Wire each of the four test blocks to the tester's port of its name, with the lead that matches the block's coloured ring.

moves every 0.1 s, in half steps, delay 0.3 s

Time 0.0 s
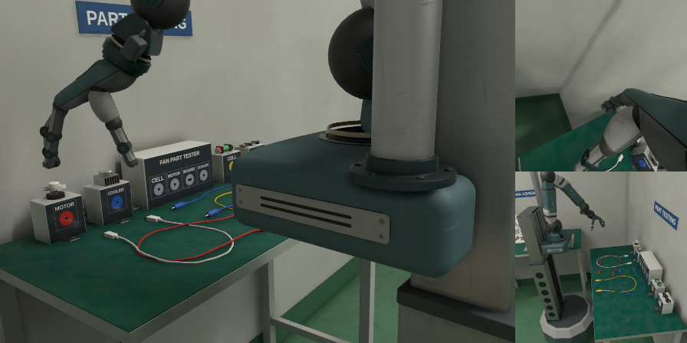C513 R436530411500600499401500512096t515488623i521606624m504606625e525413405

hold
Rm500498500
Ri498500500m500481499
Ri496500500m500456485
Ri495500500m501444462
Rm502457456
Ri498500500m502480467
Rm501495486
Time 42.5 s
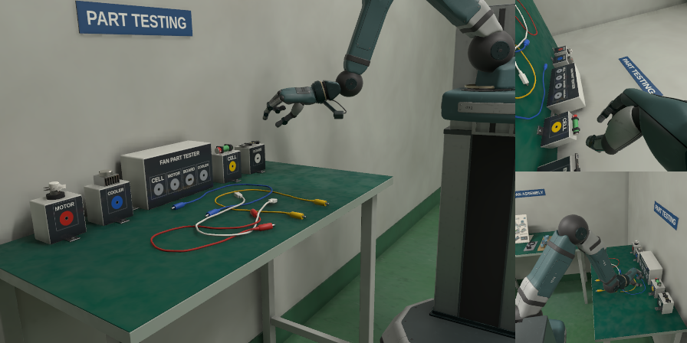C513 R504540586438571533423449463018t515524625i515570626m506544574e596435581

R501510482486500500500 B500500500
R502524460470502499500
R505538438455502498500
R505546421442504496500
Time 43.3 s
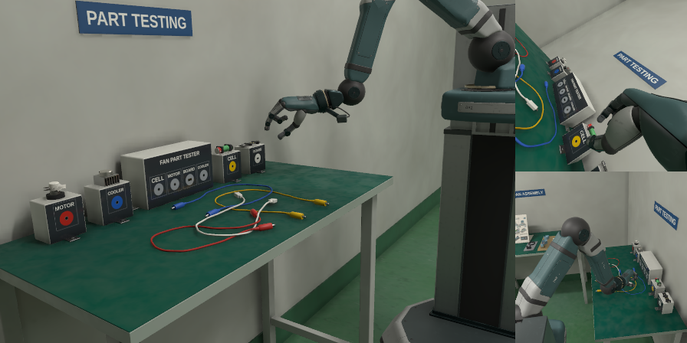C513 R506550570440580505420441486018t515524625i515570626m506544574e589442575

R502546418447510468500
R502548426456512457500
R502544438467512454500
R500538449477512455500
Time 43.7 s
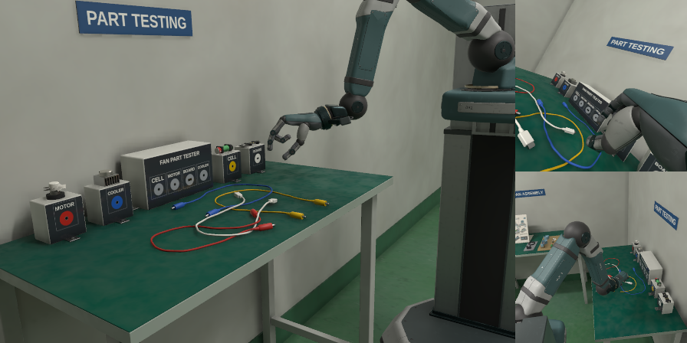C513 R507560550451582471413453515018t515524625i515570626m506544574e585448568

R498530462486510463500
R500522475491508475500
R501514484496504484500
R500506492498502490500
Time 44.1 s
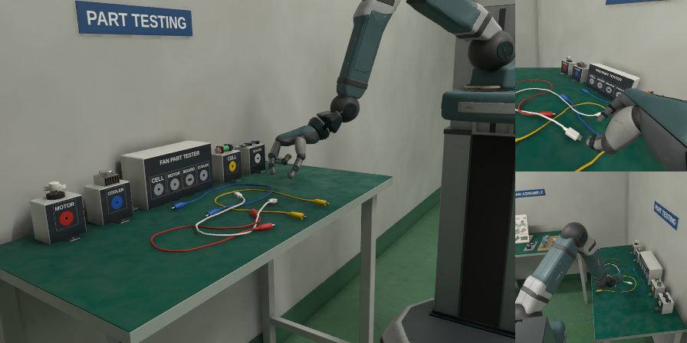C513 R508569537476586455405490531018t515524625i515570626m506544574e585449563

hold
R500500500
hold
hold
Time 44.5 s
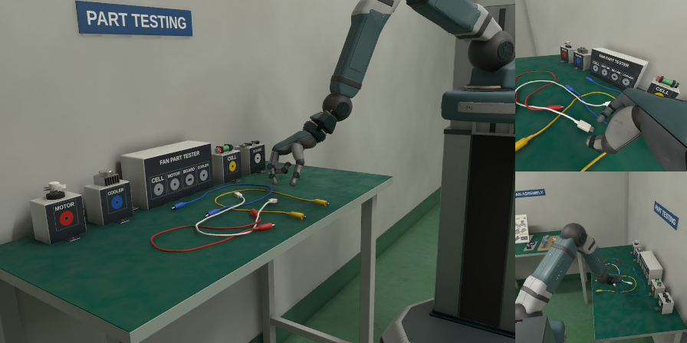C513 R508572534484587453406501534018t515524625i515570626m506544574e585450562

R487512490t500506499i500496499
R473522482500498500500t501512497i501489497m500500498
R467526479t500507499i500495499m500500499
R469526480499498501500t501511497i501490498m500500498
R479526479500498503500t499495502i499504502m500500501
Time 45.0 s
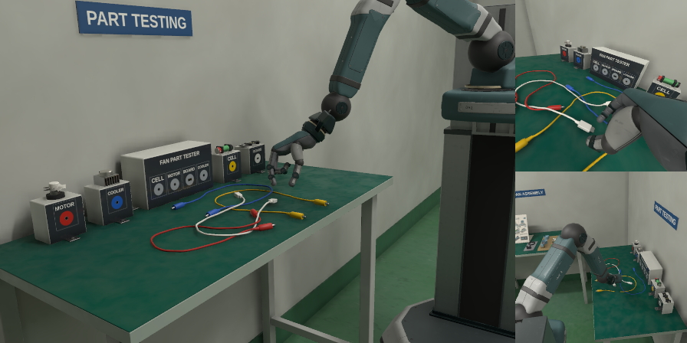C513 R507574532485587453406502533015t515526624i515568625m506544574e583453561

R489528480500496500500
R496522487500498500500t499492502
R499514496t500496500i500503500
R503510500
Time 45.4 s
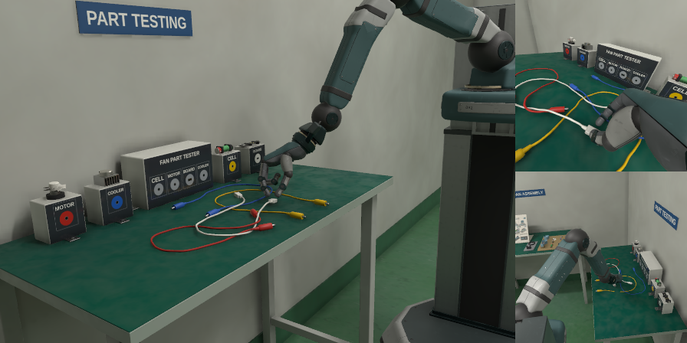C513 R501580528485587452405501532005t515533623i516562625m507544573e580460558

hold
Rt500497500
hold
Rt500502501i500497501
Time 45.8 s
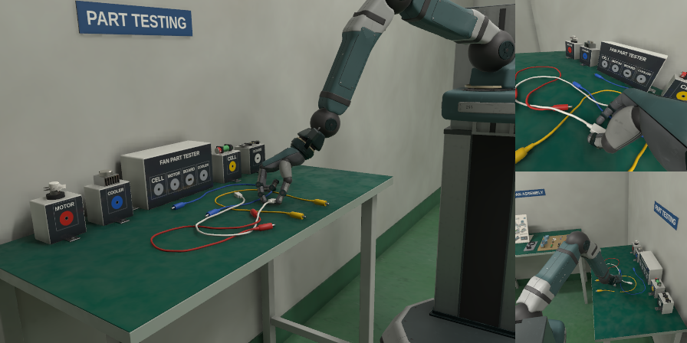C513 R501582527485586452405501531012t516528624i516566625m507544574e579462558

hold
Ri500497500
R501510499t499505500i500494500
Rt499506500i500493500
Rt499506500i500494500
Rt499506499i501492499
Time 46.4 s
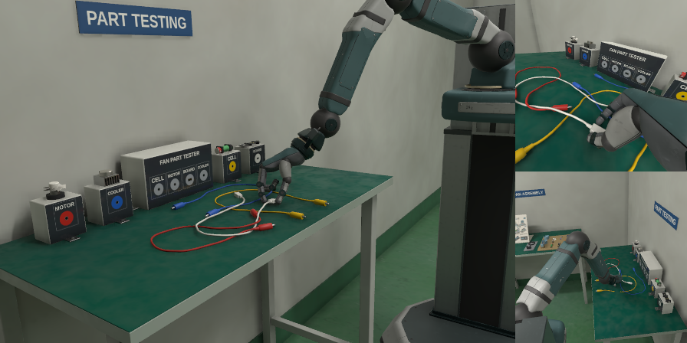C513 R501582527485586452405501531009t516530625i516563626m507544574e579462558

Rt500505498i501494498
Rt500508497i502490497m500500497
Ri501491497
Rt500509498i501490497m500500497
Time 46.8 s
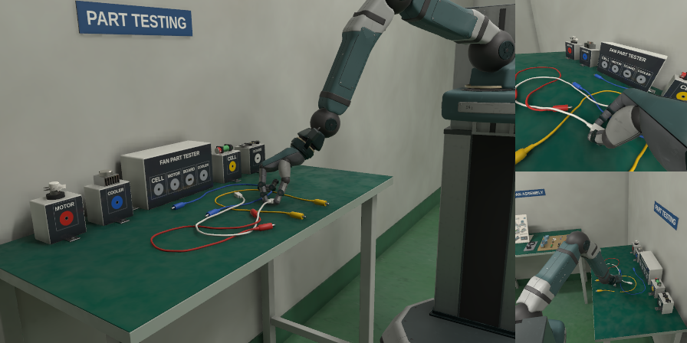C513 R500581527485586452405500531004t516533625i516560627m507544574e579462558

Rm500500497
hold
Rt500508498m500500497
hold
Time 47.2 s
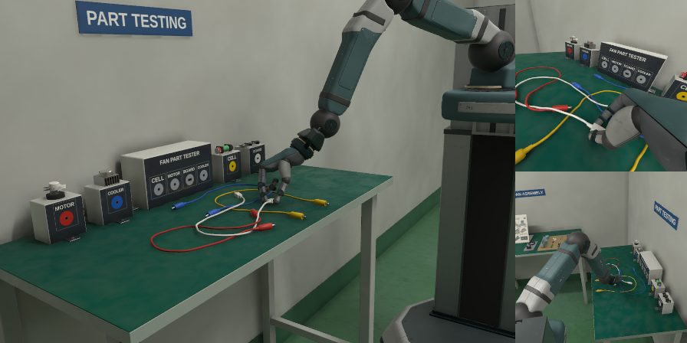C513 R500582527484586452405500531004t516533625i516559626m507544570e579462558

R504510499503496497500m500500497
R501508496520482494500
R500506494535466490500m500500497
R500504492542456491500
R500506492544450495500
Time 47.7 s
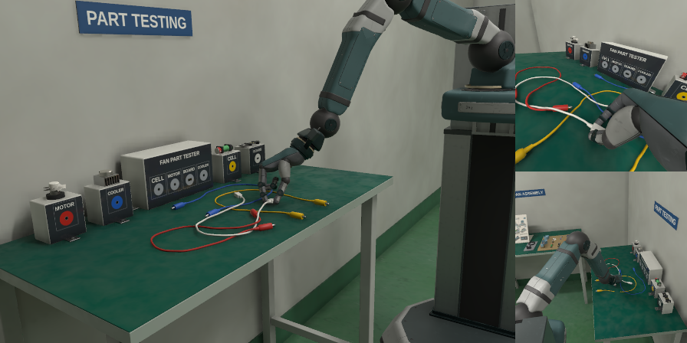C513 R500581526486588454404500529004t516533625i516560626m507544567e579461558

R501506490545444500500
R503506491544440504500
R504506490544438510500
R507508490543436514500
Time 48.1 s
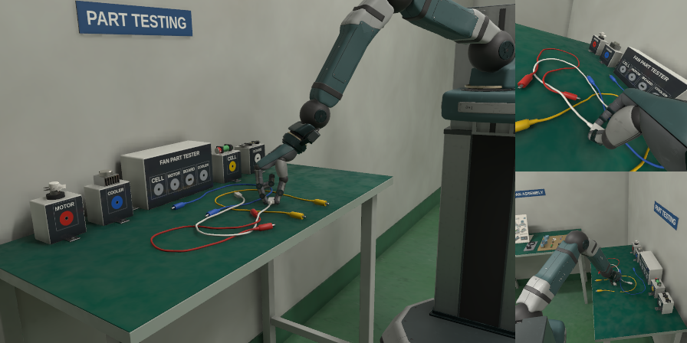C513 R500581526501598481400500495004t517533625i516559626m507544565e580461556

R508510491541438518500
R510510493537442522500
R513512496536446527500
R510512498533450529500
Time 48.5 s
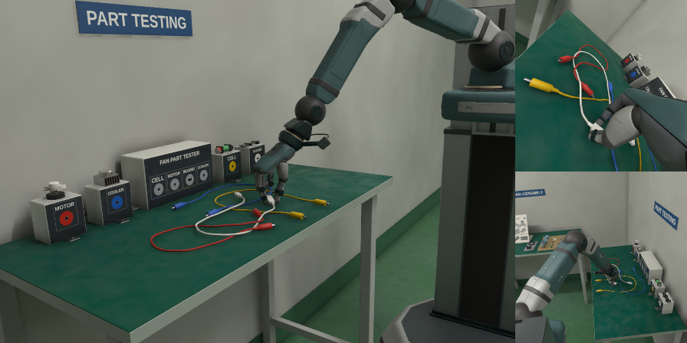C513 R500581526493599513413500451004t517533625i516559626m507544565e581461554

R508514500530456532500t497507498
R508514500527462535500
R510514501523466537500
R510514501523472537500
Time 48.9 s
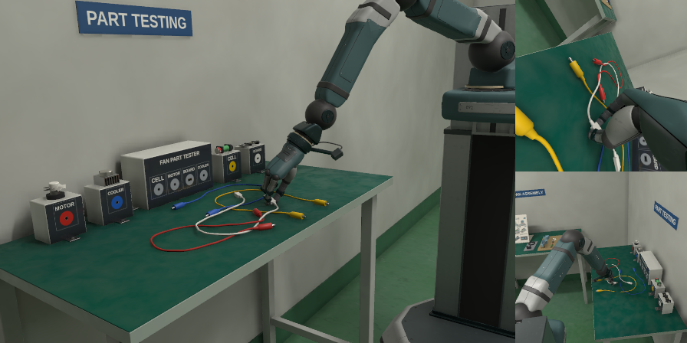C513 R501581525464589529438501421003t517534624i515560626m507544565e582460552

R507514501522476538500
R507512501519480535500
R504510501512488523500
hold
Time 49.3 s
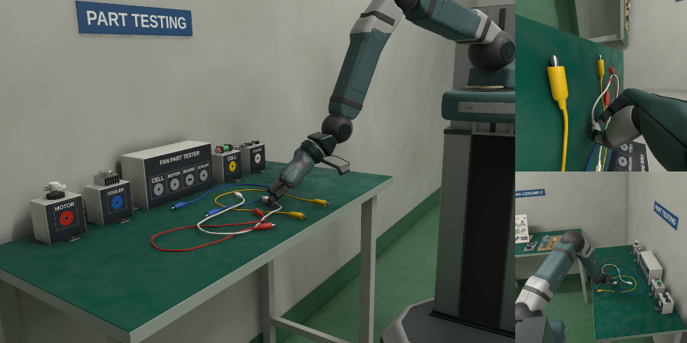C513 R501582525434569530458500409004t515533625i515560626m507544565e581464550

R501504501
R501504501
Rt501509498i502489497
Rt502517495i503482494m500500501
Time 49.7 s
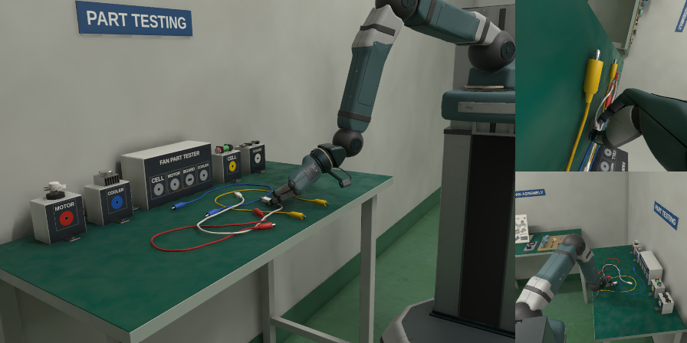C513 R502582525423557529465500406004t515533625i516559626m507544565e580467549

Rt503525490i505474488
Rt503527489i505472487m500501499
Rt503527489i506471487
Rm500501498
hold
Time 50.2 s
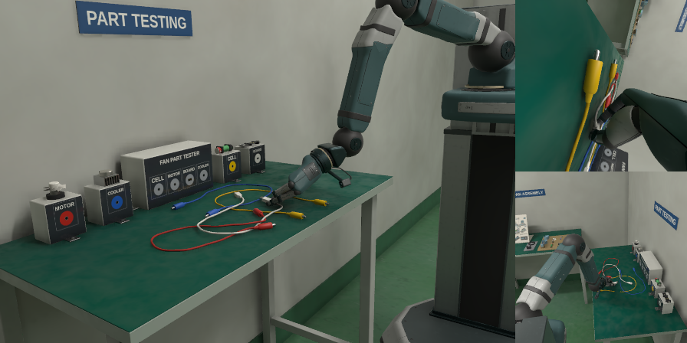C513 R502582525423557529465500406002t515534624i516559626m507544565e580467549

hold
R501492501
R501472501
R486448506500502500500t503523491i505475489m500500499
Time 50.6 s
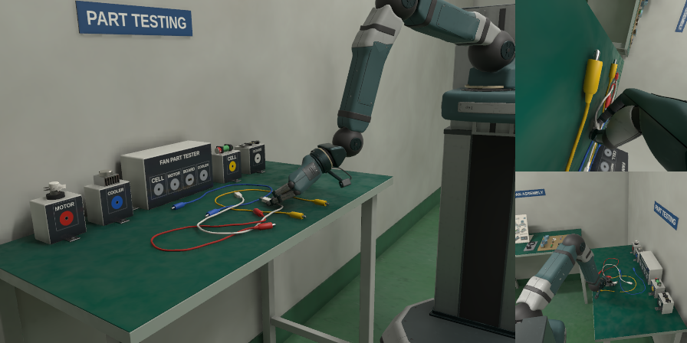C513 R502582525423557529465500406003t515534624i516559626m507545563e580467549

R463434514500504500500t502516495i503483494
R445434522501506499500t501513496i502485495
R432440526500508497500
R422456530500510497500
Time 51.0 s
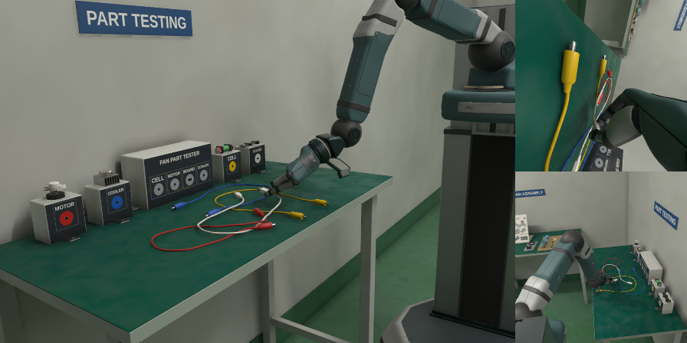C513 R496571527424557531463501407003t516534625i516559626m507545563e582460552

R415474532501510499500
R414494533500508500500t501515495i503483494
R414510533500508500500
R421522532500508500500t501517494i503481492
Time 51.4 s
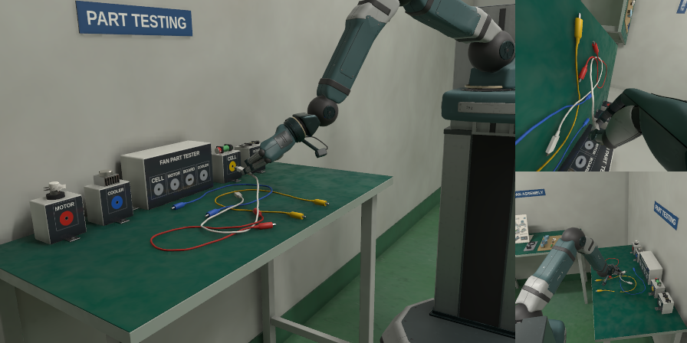C513 R482563533427558536457502410004t516534625i515559626m507545562e581459557

R434534525500506500500t502520493i504478491
R448534519500504500500t502523492i504476490
R462528513500504500500t503526490i505475489
R476518507t503528488i504473487
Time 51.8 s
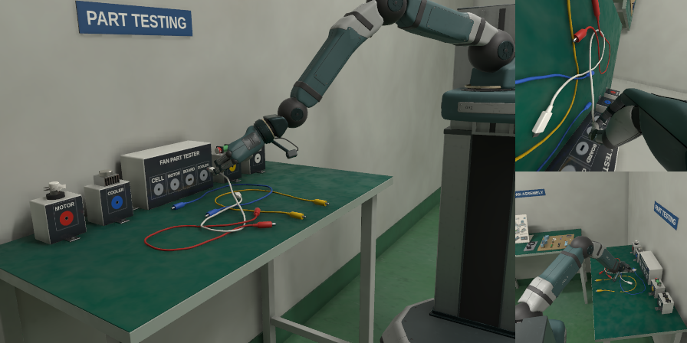C513 R464567540430559540452503412004t516533625i516558626m507545562e575471560

R487512504t504527489i503472487
R494506503500500500500
Rt505527489
hold
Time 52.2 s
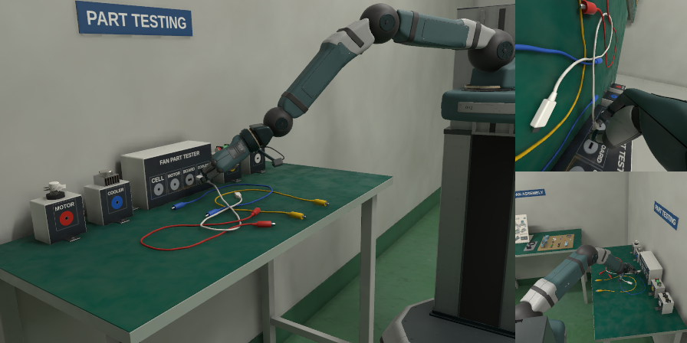C513 R458572542431559542450503413003t514534624i517558626m507545562e572480561

hold
hold
hold
hold
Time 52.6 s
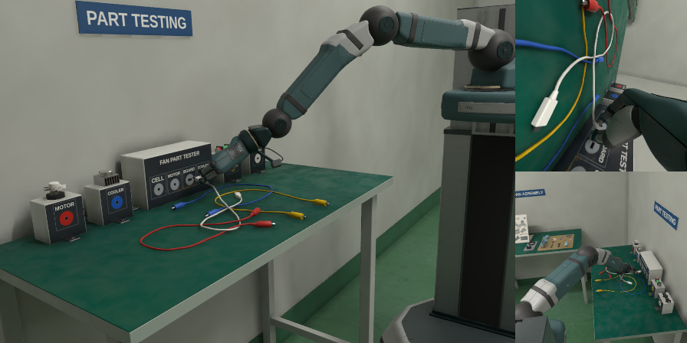C513 R458572542431559542450503413003t515534625i516558626m507545562e572480561

hold
hold
hold
hold
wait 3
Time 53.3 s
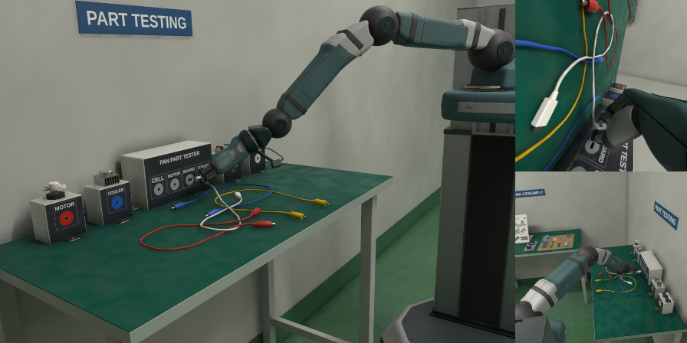C513 R458572542431559542450503413003t515534625i516558626m507545562e572480561

hold
hold
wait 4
Rt505528489i505473488
hold
